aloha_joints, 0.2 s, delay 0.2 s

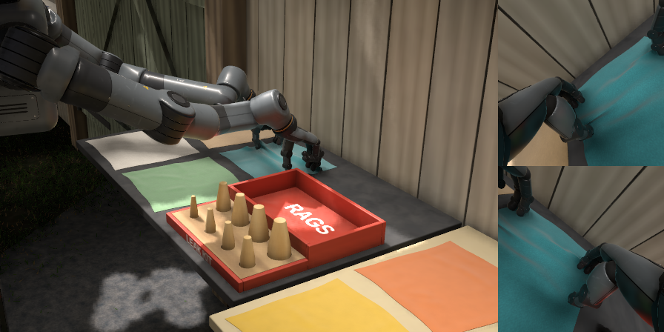R joints 60 10 -65 48 33 -47 48, 724 34 17, 2 1 -100, 97 23 2, 52, tips 17 13 124, 27 81 125, 6 81 125, -13 41 66. L joints 37 35 -44 75 19 -60 58, 701 231 17, 2 2 -100, -97 -23 -2, 49, tips 17 -15 124, 27 -81 125, 6 -81 125, -13 -40 67. Torso joints 667. Base. Camera 113 -1460 722, 27 87 -40, 95 -30 0
[0.648, 0.607, -0.774, 1.308, 0.323, -1.050, 1.005, 0.51, 0.017, -0.015, 0.124, 0.027, -0.081, 0.125, 0.006, -0.081, 0.125, -0.013, -0.040, 0.067, 1.043, 0.178, -1.134, 0.843, 0.574, -0.812, 0.843, 0.54, 0.017, 0.013, 0.124, 0.027, 0.081, 0.125, 0.006, 0.081, 0.125, -0.013, 0.041, 0.066, 0.667, 0.000, 0.000, 0.000]

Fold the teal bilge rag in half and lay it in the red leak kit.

[0.651, 0.618, -0.762, 1.335, 0.332, -1.074, 0.997, 0.49, 0.017, -0.016, 0.124, 0.027, -0.081, 0.125, 0.006, -0.082, 0.124, -0.013, -0.040, 0.067, 1.042, 0.171, -1.138, 0.825, 0.569, -0.796, 0.846, 0.40, 0.018, 0.016, 0.123, 0.027, 0.080, 0.125, 0.006, 0.081, 0.125, -0.013, 0.041, 0.067, 0.666, 0.000, 0.000, 0.000]
